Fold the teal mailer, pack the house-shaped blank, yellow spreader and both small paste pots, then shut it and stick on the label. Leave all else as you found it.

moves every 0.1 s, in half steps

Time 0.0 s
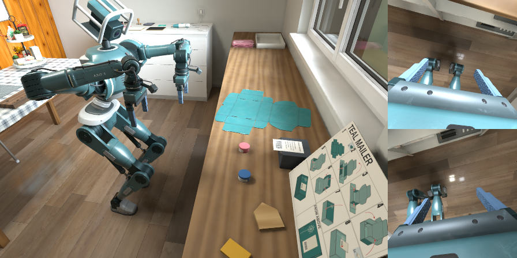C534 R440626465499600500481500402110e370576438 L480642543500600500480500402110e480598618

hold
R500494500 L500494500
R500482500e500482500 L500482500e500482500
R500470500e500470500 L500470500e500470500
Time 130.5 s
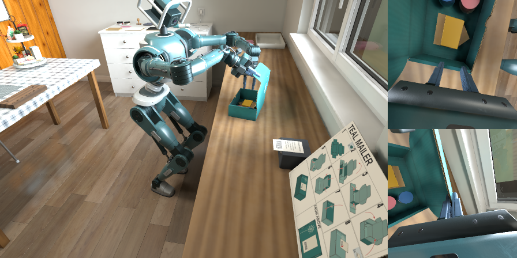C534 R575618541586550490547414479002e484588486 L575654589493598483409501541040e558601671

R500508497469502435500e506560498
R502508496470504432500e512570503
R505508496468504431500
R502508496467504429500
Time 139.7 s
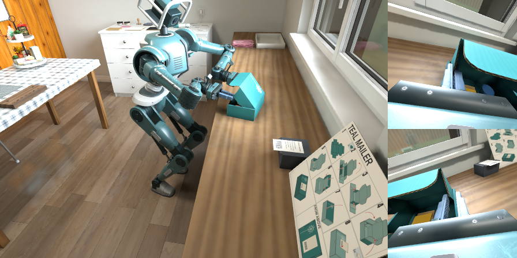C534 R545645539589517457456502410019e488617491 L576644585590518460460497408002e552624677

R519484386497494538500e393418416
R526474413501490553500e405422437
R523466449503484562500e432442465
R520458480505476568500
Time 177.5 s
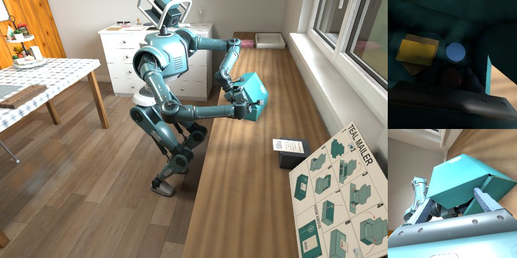C534 R560643537529520594538587470100e470629483 L561667551553579470451500413060e557604636

L502500499500500500460
L502500499500500500460
L500500500500500500460
L500502500500500500490
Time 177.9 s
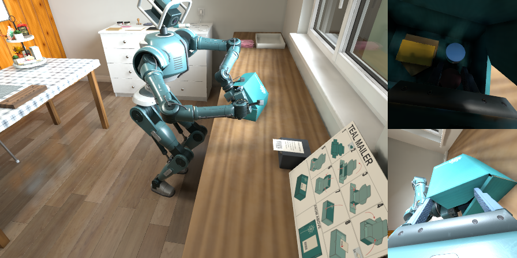C534 R560643537529520594538587470100e470629483 L561667551553579470451500413042e557604636

L501502502500500500490
L503502500500500500490
hold
hold
L506500498499500498500
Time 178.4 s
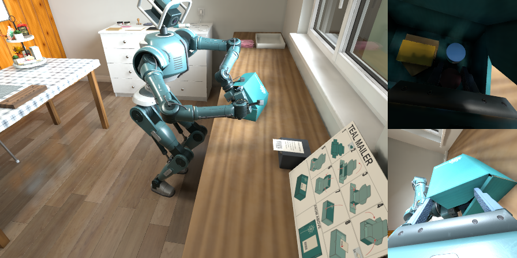C534 R560643537529520594538587470100e470629483 L561667551553579470451500413042e557604636

L512500496499500496500
L515500493499500496500
L515500493498500497500
hold
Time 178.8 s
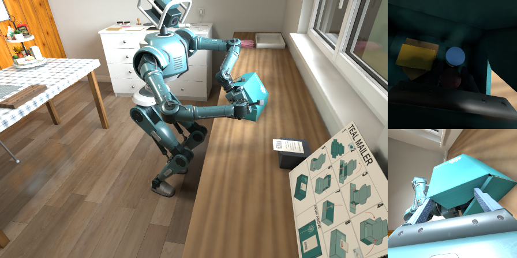C534 R560643537529520594538587470100e470629483 L564666550555578469451500413042e557604635

hold
L502502499
hold
L502502499500500500516
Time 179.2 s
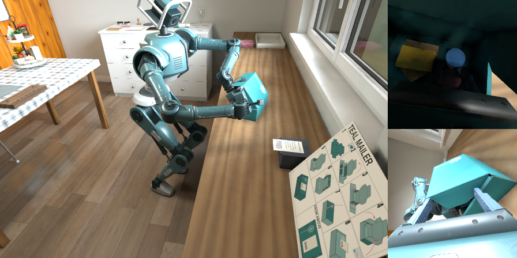C534 R560643537529520594538587470100e470629483 L564666550555577469452500413042e557604636

hold
hold
hold
L500498500
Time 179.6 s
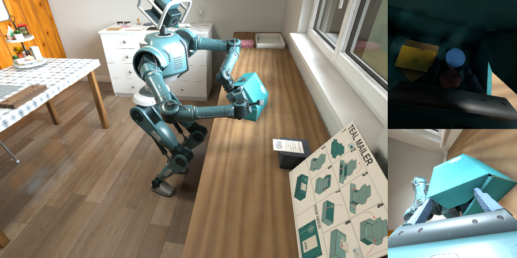C534 R560643537529520594538587470100e470629483 L564667550555577469452500413058e557604636

L494490502498500494500
L488478507493500488500
L480472510492500486500
L477468513494500489500e501478502
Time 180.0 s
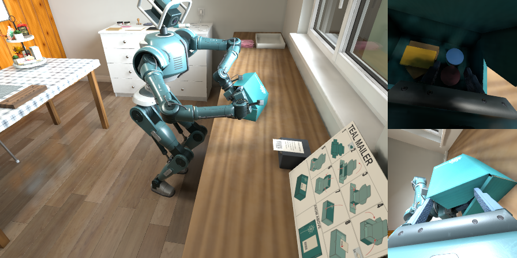C534 R560643537529520594538587470100e470629483 L562663551560572466451500413058e557603637

L470464516495500491500
L463460521
L458458528501500502500
L455456533507500509500
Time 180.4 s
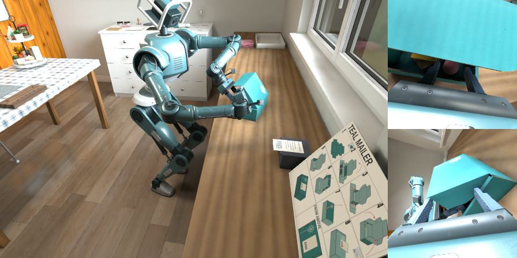C534 R560643537529520594538587470100e470629483 L554654556563569465451500413058e557598638

L447452546516506518500
L443446560523518523500e505450545
R505504496496500495500 L444440572533536525500
R506500495491500489500 L455436576541552526500
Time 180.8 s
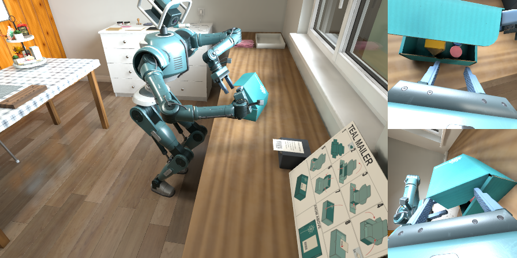C534 R560643537529520594539587469099e470629483 L543643567548582469440505420058e558589646

R511496494487502480500 L484434564540560525500
R511492494481502469500 L516430546533562522500
R509494495474502457500 L540428532527566522500
R506498498470500452500 L556432522525570519500
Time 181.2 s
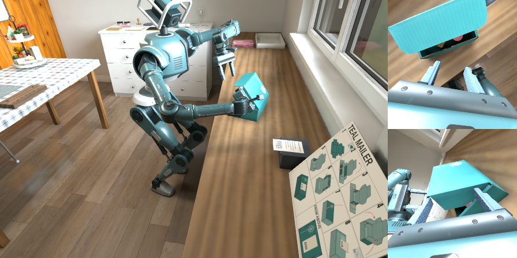C534 R562642535535525590556572458100e469629483 L544629578522595476411509456058e557582662

R498506501475500461500 L563450509520570515500
R491510505483500475500 L567470498516568510500
R492510503490500487500 L577492485512570509500
L586508473507570509500
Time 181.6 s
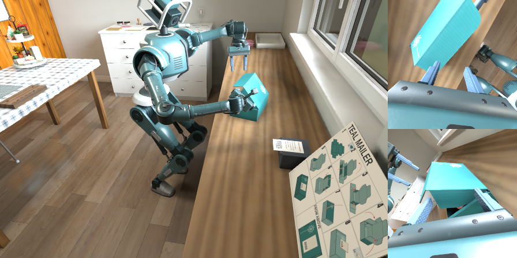C534 R561643536540530587569552450100e465629482 L558621578502598482400503505058e557584662

L596526460503568510500
L600534452501564507500
L571528464498546504500
L533514484
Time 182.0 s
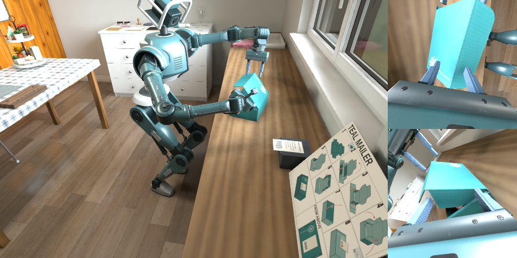C534 R561643536540530586569552450100e465629482 L576626570487598485412496547058e558590647

L508504497500504497500
hold
R500500500 L500500500502500499540
R502500499500498500500 L497502500503498508540
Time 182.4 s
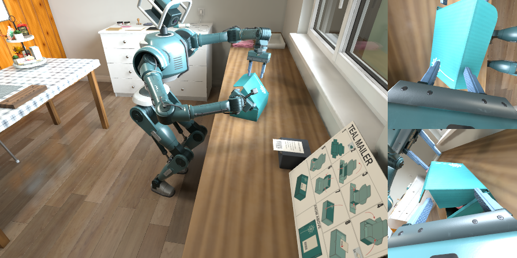C534 R561643536540530587569552450100e465629482 L577627570488598486413496549059e558590646

R503498498500496500500e510492500 L494504499508496517540
R503498495500496500500 L495504497508496517540
L499502498505498509532
L494514502505500509500
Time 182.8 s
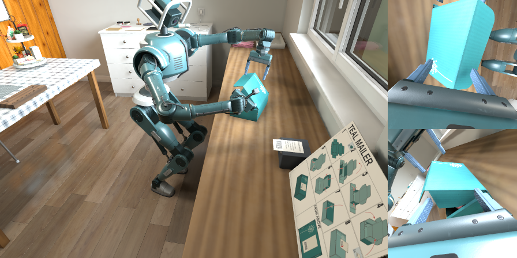C534 R562643535538530587570552451100e466628482 L577627569479597490413486546095e558590642

L486532508511500517500e497512487
R500500500 L482542509512500521500
L482542509509500518500
L483540508506500511500
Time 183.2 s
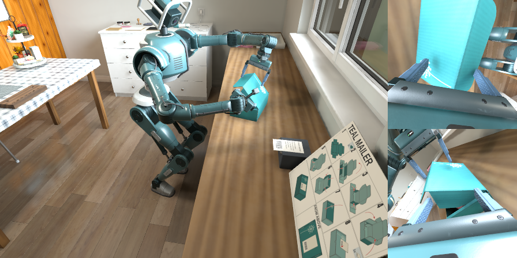C534 R562643535538530587570552451100e466628482 L573634571467594496415472545109e557594639

L488538507
L495534504
L500530500499500498500
L503526500
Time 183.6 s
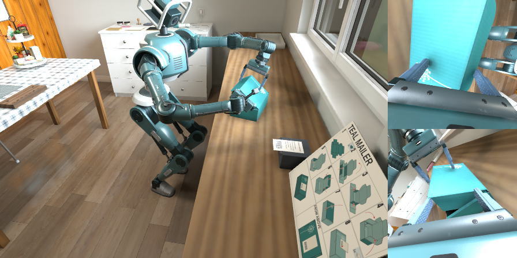C534 R561643535538531587570552451099e466628482 L572640571466594496415471545109e558597641

R503498500503500500500
hold
L498516501502500503500
L498516501502500503473
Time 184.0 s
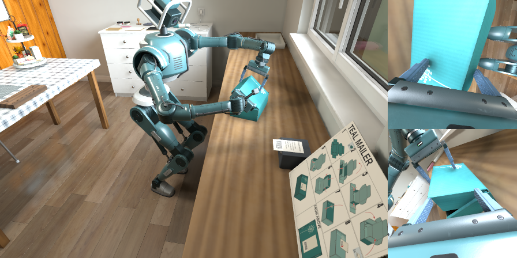C534 R561643536538530587571552452100e466629482 L572641571467594496415472545109e558598641

L502516499501500502500
L506518498500500500500
L508516494500500500500
L508516494500500500500
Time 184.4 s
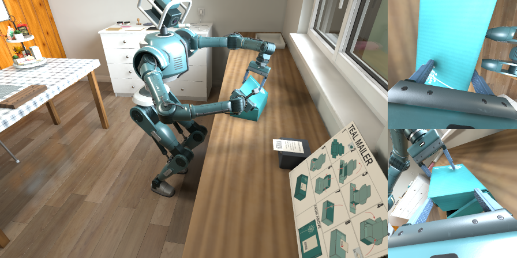C534 R561643535538530588571552452100e466629482 L574642570470595494414475545083e558598641

L503514495
L503514498501500502500
hold
hold
